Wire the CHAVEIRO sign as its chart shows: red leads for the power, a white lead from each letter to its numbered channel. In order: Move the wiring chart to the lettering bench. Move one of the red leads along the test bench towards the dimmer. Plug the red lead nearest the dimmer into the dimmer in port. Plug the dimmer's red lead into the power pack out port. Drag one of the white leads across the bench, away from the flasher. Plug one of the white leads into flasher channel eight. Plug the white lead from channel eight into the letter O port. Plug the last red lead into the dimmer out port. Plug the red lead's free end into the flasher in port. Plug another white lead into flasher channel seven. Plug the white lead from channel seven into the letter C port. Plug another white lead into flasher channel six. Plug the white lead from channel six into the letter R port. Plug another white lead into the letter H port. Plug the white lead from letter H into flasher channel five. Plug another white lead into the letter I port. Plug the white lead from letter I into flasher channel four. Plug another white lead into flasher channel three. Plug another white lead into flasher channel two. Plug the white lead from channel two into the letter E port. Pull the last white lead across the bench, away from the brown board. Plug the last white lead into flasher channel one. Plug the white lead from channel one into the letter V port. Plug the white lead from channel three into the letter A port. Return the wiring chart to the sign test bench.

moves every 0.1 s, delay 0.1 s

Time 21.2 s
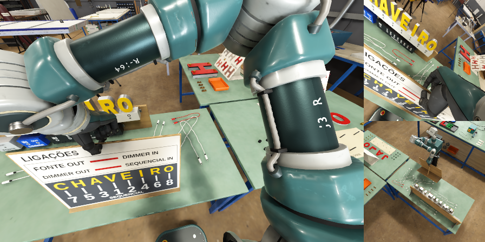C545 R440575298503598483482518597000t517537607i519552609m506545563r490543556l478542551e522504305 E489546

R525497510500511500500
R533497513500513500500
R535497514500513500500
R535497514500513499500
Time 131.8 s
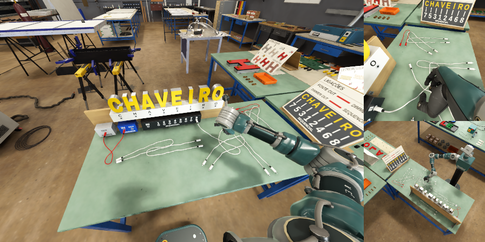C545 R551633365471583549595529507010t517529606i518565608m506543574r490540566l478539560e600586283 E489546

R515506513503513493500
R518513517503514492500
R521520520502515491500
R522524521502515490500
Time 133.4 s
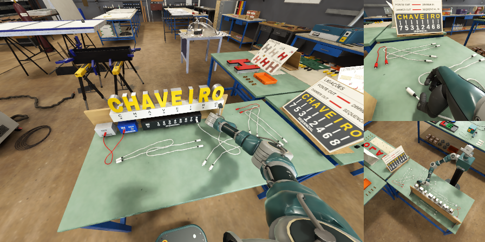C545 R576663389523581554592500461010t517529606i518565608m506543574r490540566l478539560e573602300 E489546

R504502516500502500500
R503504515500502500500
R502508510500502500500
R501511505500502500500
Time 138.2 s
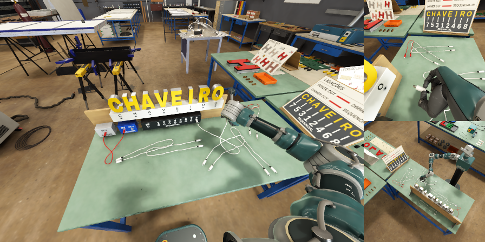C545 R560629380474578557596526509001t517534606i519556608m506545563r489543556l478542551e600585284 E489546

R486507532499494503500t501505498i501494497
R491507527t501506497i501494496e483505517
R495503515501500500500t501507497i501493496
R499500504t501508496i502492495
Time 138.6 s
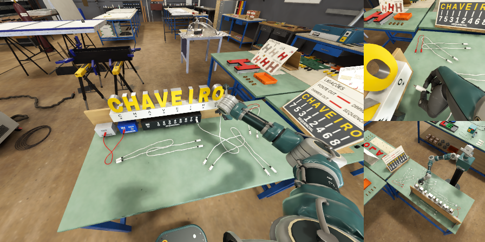C546 R555632392467578553594529516001t517534607i519556608m506545563r489543556l478542551e593588291 E489546

Rt501507496i502493496
Rt500505497i501496497
Rt500504498i500496498m500500501l501499501
R498500500500499500500r500499501
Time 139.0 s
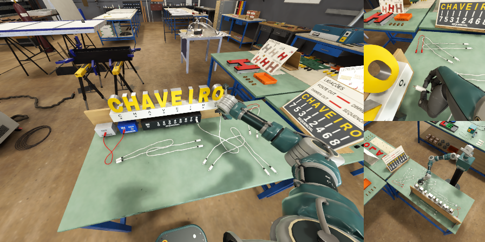C545 R555632393467577554594529516001t517534606i519556608m506545563r489543556l478542551e592588292 E489546

R497502504500498500500m500499502
R497504508499497500500l501500501
R496504511499496500500
R497502510499496499500
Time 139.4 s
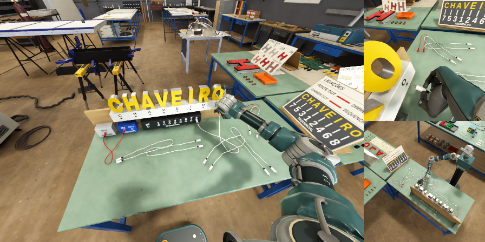C545 R555634396465578552594530519001t517534606i519556608m506544565r490542557l478541552e591589293 E489546

R498500505
hold
hold
hold
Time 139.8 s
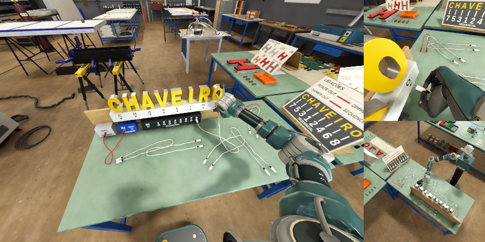C545 R554634398464579550593529522001t517534606i519556608m506544565r490542557l478541552e589589295 E489546

R499499502
R498499504
R498499505
R498499505
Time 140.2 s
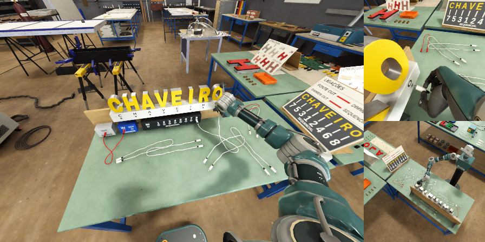C545 R554634399464579550593529522001t517534606i519556608m506544565r490542557l478541552e588590296 E489546

hold
hold
Rt502504498i501495496
Rt501505498i501494496m500501499
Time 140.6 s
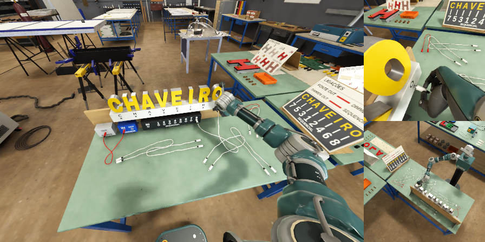C545 R554634401464579550593529522001t517534606i518556609m506544565r490542557l478541552e587590297 E489546

Rt502506498r500501499l500500499
Rt501507497i501493496
Rt502508496i502492495m500500499
R499499500r500500499
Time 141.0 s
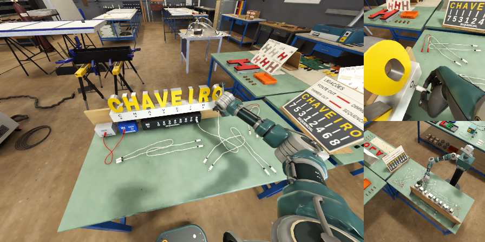C545 R554634401464578550593529522001t517534606i519556608m506545564r490543557l478541551e587590297 E489546

R499499501
hold
hold
hold
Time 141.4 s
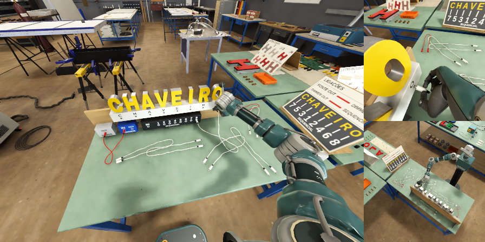C545 R554634401464579550593529522001t517534606i520556608m506545563r490543556l478541551e587590297 E489546

R498496500
R498494501
R498493501
R498494501
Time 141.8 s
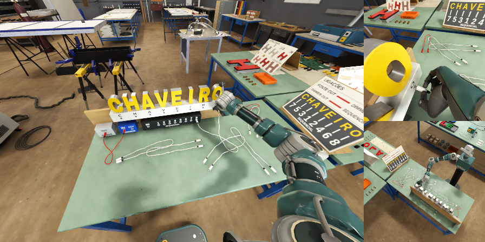C545 R554633401464579550593529521001t517534606i520556608m506545563r490543556l478541551e587590297 E489546

R498495500
hold
hold
hold
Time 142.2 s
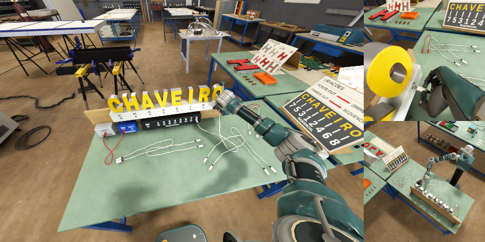C545 R554632401464579550593529521001t517534606i520556608m506545563r490543556l478541551e587589298 E489546

hold
R497499499503502501500
R496500499504504501500t503513493i502487492m500500501
R496500501503503501500t503520488i503481487r500500501
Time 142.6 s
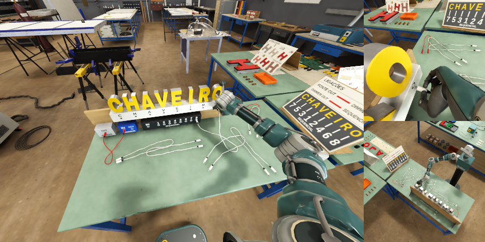C545 R553632401465577553594529520001t517535606i520556608m506545563r490543556l478541551e587589297 E489546

R497499503t504522487i504480486
R497498504t504522486m500500499r500501500
R497498505i505479485r500500499
hold
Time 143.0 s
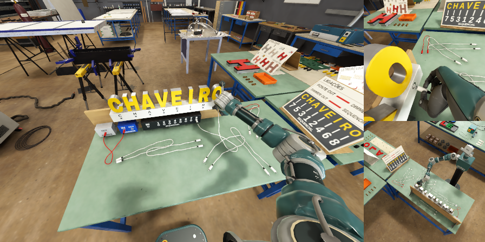C545 R553632402465576555594529519001t517535606i519556608m506545563r490543557l478541551e586590298 E489546

Rr500500499
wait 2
R496498505
R496498506
R496498507
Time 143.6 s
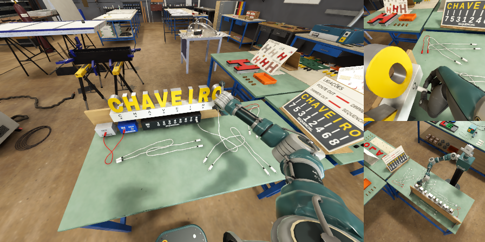C545 R553633403465576555594529519001t516535606i518556608m506545563r490543556l478541551e585591299 E489546

R496498508
R496498509
R496498509
hold
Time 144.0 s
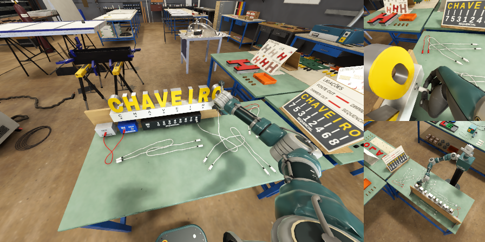C545 R553633405465576555594529518001t515535606i518556608m506545563r490543556l478541551e584591300 E489546

hold
hold
R497498504
R497498502
R497498500
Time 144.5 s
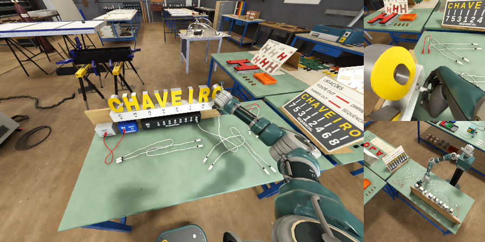C545 R553633405465576555594529518000t514536605i518556609m506545563r490543556l478541551e584591300 E489546

R498499499t505516491i504483489
Rt501506498i501494497
R497499499t500499500i500501500
Rt500498500
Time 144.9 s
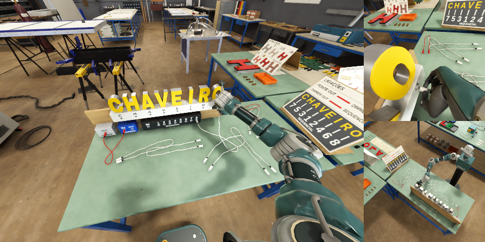C545 R553633404465576555594529519000t514536605i518557609m506545563r490543556l478541551e585591299 E489546

R498499499t500497500i500502500
Rt500497501i500502500
Rt500494501i499507499m500500502r500499501l500499501
Rt502495501i499508499m500499506r500500503l501498503
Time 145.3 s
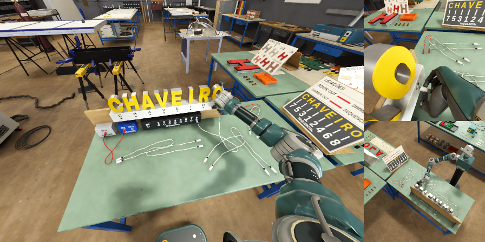C545 R553633404465576555594529519005t514533606i518559609m506545563r490543556l478541551e585591298 E489546

Rt502497500m500498507r500499504l501498505
Rt503500500i500502500m500499507r500498507
Ri500499500m500500506
Rr500500503l500500502
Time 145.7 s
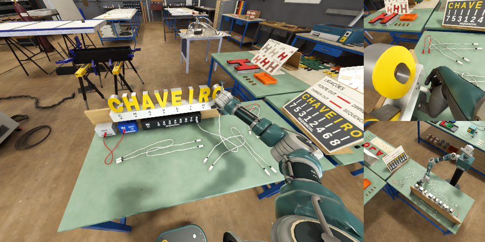C545 R553633404465576555594529519011t517529606i517566608m506543571r490541562l479539556e585591298 E489546

R499499498r500500502l500500502
Rm500500501r500500502
R500497497l500500502
R502491492
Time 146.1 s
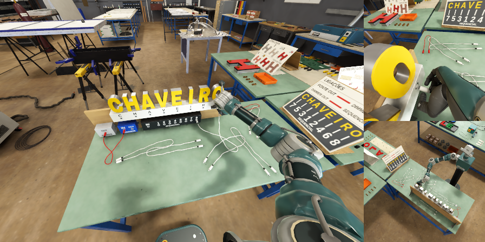C545 R553633403465576555594529519010t517529606i517565608m506543574r490541565l478539558e585591298 E489546

R503484486e512491494
R502480483l501500501
R501480483
R499487489
